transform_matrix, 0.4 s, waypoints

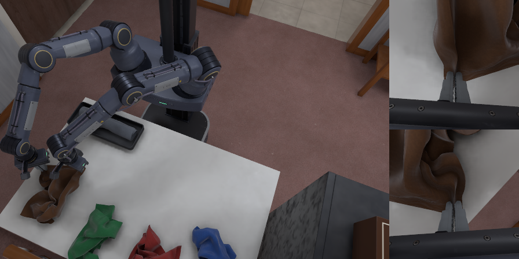R 634 -285 814, 0 1 -100, 64 -77 0, 3. L 580 -145 814, 1 0 -100, -8 -100 0, 3. Base. Camera 799 403 1940, -45 -13 -88, -36 93 5
right matrix: 0.771 0.637 0.005 0.634 0.637 -0.771 0.006 -0.285 0.008 -0.002 -1.000 0.814; gripper: 0.003
left matrix: 0.996 -0.085 0.010 0.580 -0.085 -0.996 -0.002 -0.145 0.010 0.001 -1.000 0.814; gripper: 0.003
base: 0.000 0.000 0.000

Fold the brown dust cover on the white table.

right matrix: 0.837 0.548 0.003 0.629 0.548 -0.837 0.003 -0.284 0.004 -0.001 -1.000 0.857; gripper: 0.000
left matrix: 0.996 -0.087 0.005 0.579 -0.087 -0.996 0.002 -0.142 0.005 -0.002 -1.000 0.856; gripper: 0.001
